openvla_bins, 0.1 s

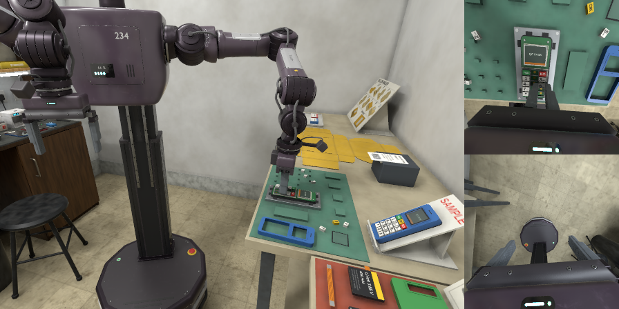R -374 -16 566, -2 92 40, -99 4 -15, 110. L 155 100 738, -2 92 40, -30 37 -88, 13. Base. Camera 1276, 2 -92 -40

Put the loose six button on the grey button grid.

128 128 128 128 128 128 255 128 129 129 128 128 128 24 128 128 128
